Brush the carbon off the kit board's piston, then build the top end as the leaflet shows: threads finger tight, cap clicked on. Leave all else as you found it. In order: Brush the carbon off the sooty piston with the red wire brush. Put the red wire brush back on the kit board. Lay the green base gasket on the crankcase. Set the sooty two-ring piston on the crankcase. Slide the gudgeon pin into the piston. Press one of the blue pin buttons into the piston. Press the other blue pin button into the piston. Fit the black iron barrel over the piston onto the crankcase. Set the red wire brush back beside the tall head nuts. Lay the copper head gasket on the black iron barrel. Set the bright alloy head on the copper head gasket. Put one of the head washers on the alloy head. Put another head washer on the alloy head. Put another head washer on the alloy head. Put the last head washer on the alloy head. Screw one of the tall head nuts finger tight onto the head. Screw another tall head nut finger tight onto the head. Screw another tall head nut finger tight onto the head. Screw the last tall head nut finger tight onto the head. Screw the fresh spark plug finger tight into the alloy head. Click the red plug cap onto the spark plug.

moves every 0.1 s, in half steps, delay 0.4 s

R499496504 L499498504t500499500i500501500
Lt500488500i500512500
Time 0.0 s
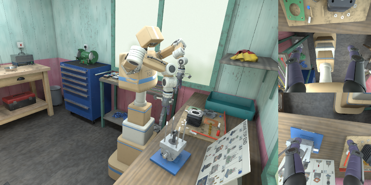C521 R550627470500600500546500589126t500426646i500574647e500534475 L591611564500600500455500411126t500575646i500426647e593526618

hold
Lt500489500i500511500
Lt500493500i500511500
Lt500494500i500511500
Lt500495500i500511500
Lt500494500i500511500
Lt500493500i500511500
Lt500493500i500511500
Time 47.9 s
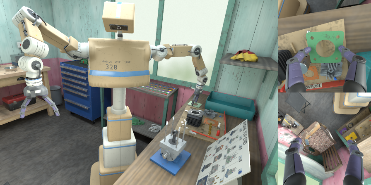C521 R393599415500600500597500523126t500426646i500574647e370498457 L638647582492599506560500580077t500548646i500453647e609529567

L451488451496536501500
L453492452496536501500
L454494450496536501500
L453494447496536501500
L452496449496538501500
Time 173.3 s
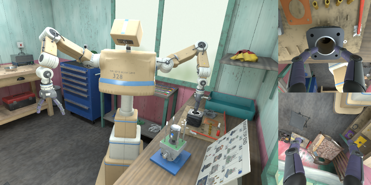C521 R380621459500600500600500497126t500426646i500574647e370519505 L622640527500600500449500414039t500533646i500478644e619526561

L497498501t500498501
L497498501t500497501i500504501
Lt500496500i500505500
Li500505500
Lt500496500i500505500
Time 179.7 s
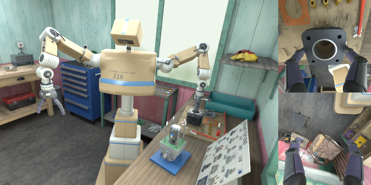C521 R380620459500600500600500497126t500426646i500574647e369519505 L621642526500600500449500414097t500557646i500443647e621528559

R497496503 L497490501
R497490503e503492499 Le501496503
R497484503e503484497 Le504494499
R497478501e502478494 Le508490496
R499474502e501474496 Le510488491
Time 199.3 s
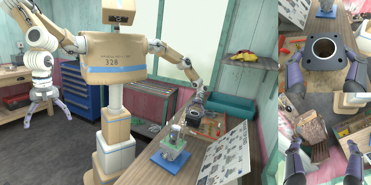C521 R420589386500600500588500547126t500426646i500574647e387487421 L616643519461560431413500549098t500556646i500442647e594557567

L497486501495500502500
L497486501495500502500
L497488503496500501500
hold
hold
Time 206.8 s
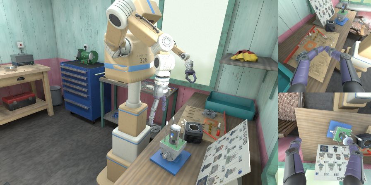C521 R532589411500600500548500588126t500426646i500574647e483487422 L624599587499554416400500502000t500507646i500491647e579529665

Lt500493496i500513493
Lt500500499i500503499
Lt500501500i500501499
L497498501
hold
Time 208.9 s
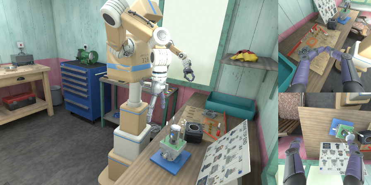C521 R527583405503600498551500586126t500426646i500574647e478486423 L623598594502555416400501498000t500508645i500493646e574529672

R446524521516500491500e432548493 Lt500502501i500498501
R465528532517494487500e438562491 Lt500502501
R494530542520488479500e453568490
R521526548522482474500e466572488 Lt500497498i500505497
R544520556521476469500e477578486 Lt500489494i500517491
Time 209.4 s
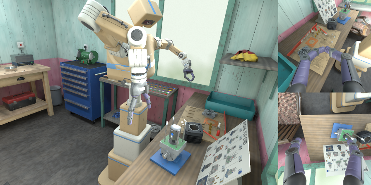C521 R507584402511599507557488581126t500426646i500574647e457491422 L623598594502555416400501498000t500507644i500495645e574529672

R561514562519472464500e492580487 Lt500481489i500527482
R574504568517466464500e506578483 Lt500485492i500522487
R584494576515460463500e528578480 Lt500492496i500512493
R585486579511458462500e541566480 Lt500499499i500502499
R587476584507454462500e551562482 Lt500504501i500496502
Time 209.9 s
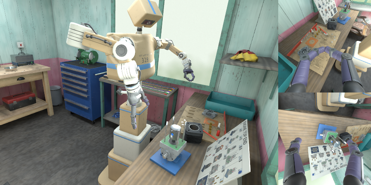C521 R511591414528592527540463584126t500426646i500574647e444510420 L623598593502555416400501498000t500507644i500495644e575529672

R585466585504450463500e566542481
R579456583500448464500e577524480
R571450582496446465500e579508487 Lt500493497i500510495
R558452577492448470500e582494489 Lt500484492i500523486
R551450573487450470500e581482492 Lt500480490i500527483
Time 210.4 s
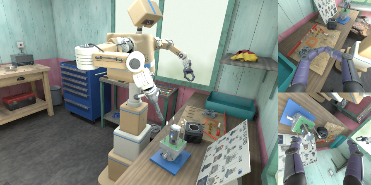C521 R534589435542575551491447584126t500426646i500574647e452530415 L623598593502555416400501498000t500508644i500494644e575529672

R539452565484452473500e578472496 Lt500488494i500517490
R529454557481454476500e573462502 Lt500496498i500508496
R521458548480458478500e564456505 Lt500503501i500498501
R517462542479460480500e557448507 Lt500504501i500497501
R512468532480464484500e551446512
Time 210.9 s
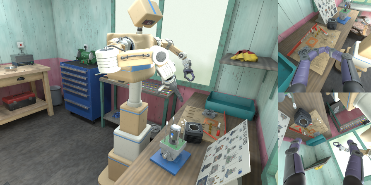C521 R554576458532567567433465566126t500426646i500574647e473531411 L623598594502555416400501498000t500506643i500496644e574529672

R508470524479470486500e543448515 Lt500498499i500503499
R504474518479474488500e533452514 Lt500488495i500516492
R502478513481476489500e530456517 Lt500480490i500527484
R500482506484480492500e524460517 Lt500485492i500521487
R499484504487486495500e518466515 Lt500492496i500512493
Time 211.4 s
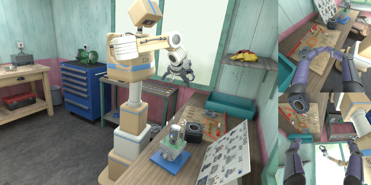C521 R559567470519575563409490540126t500426646i500574647e490518413 L623598594502555416400501498001t500510644i500493645e574529672

R499488504491490497500e513474511 Lt500500499i500502499
R497490501492492497500e510482508 Lt500504501i500496501
Re508488507 Li500496502
R496496499498498499500 Li500497501
Lt500493497i500510495
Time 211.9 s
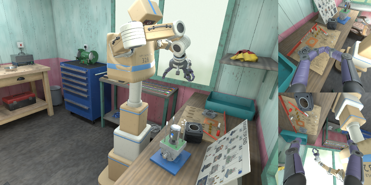C521 R560562472514583553403502523126t500426646i500574647e496507417 L623598594502555416400501498000t500507643i500495644e574529672

Lt500484492i500523487
Lt500481490i500527483
Lt500488495i500517491
Lt500496499i500507497
R494498498 Lt500503501i500498501
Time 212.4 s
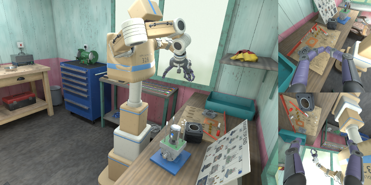C521 R560561472513585551402503520126t500426646i500574647e497504418 L623598594502555416400501498000t500508643i500495644e574529672

Lt500504501i500497502
R494496500
Lt500498499i500503499
Lt500488495i500516491
R496498499 Lt500480490i500527483
hold
Lt500490495i500515491
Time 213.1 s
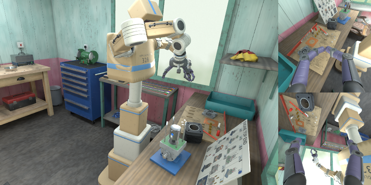C521 R560561472513585551402503520126t500426646i500574647e497504418 L623598594502555416400501498001t500510644i500493645e574529672

Lt500497498i500506497
Lt500504501i500496502
Lt500504501
hold
Lt500495498i500508496
Lt500486493i500520488
Lt500481490i500527483
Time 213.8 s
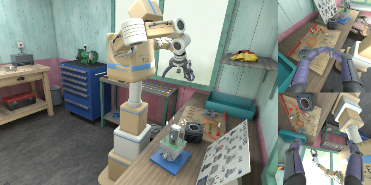C521 R560561472513585551402503520126t500426646i500574647e497504418 L623598594502555416400501498000t500508643i500495644e574529672

Lt500485492i500522487
Lt500492496i500513493
Lt500499500i500503499
Lt500504501i500496502
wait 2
Lt500494498i500509496
Lt500484493i500521488
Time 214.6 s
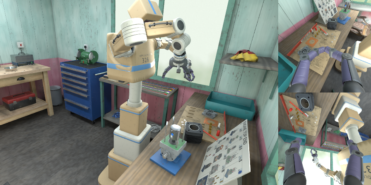C521 R560561472513585551402503520126t500426646i500574647e497504418 L623598594502555416400501498000t500508643i500495644e574529672

Lt500480490i500527483
Lt500488494i500518490
Lt500495498i500509496
Lt500502501i500499501
Lt500504501i500497501
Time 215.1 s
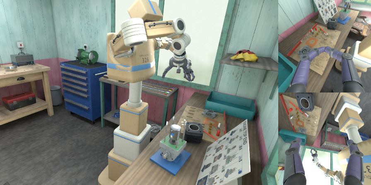C521 R560561472513585551402503520126t500426646i500574647e497504418 L623598594502555416400501498000t500507643i500496644e574529672

Li500497501
Lt500499499i500502499
Lt500489495i500515492
Lt500481490i500526484
Lt500484492i500522486
Lt500492496i500513493
Lt500499500i500503499
Rt500502500i500498500 Lt500504501i500496502
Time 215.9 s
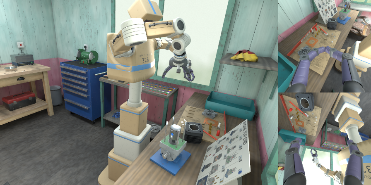C521 R560561472513585551402503520126t500426646i500574647e497504418 L623598594502555416400501498000t500507643i500495644e574529672

R508502496t500504501i500494502 L496496492499504496500t500513504i500487505
R524508493t500501500i500499500 L495494483502508488500t500537507i500462508
R533514490t500505501i500492502 L492490474503514480500t500551505i500442504
R533514490t500500499i500501499 L492488468502518475500t500551499i500444498
R533512490t500505501i500493502 L490488463502522471500t500533495
R533512490t500499499i500503498 L489488460502522469500i500484495
R533512490i500502499 L489488458504522470500
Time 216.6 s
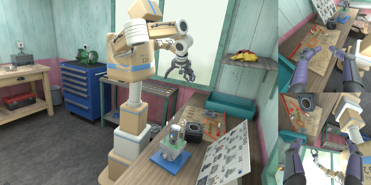C521 R563562472513585551402503520126t500428647i500570648e499504419 L623598591502555417400507502038t500530650i500474651e575530672

R533512490 L489488458504522470500
R533512490 L489488458502524469500
R532512492 L489486458502524469500t500499500i500501500
R532512492 L489486460502522469500
R533512490 L489488460502522469500
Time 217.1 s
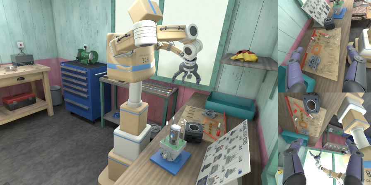C521 R574567469513585552402503520123t500430646i500569647e508504423 L621596581500557418408533523126t500572646i500429647e577532670

R533512490 L489488458502524469500t500499500
R531512490 L489488458502524471500
R533512490 L491488459502524471500
R533512490 L489486458502524471500
R532512492 L489488460502524471500
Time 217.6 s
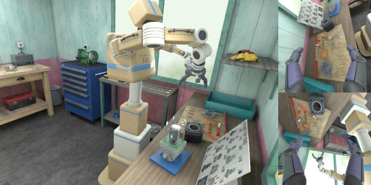C521 R584571467513585552402503520124t500430646i500570647e517505428 L619593570499559419429557542125t500571646i500430647e581536667

R532512492 L489488460502524471500
R530512492501502498500 L489488460502524471500
R529512491 L487488457502524471500
R517506493499500497500 L489488458502524471500
L489486458502524471500
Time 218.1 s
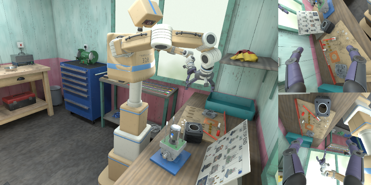C521 R594575464513585552402503520124t500430646i500570647e527507437 L617591559497561421459572556124t500571646i500430647e587540661

L489486458502524471500
L487488457502526471500
L489488460502526471500
L491488461501526473500
L491488459499526472500
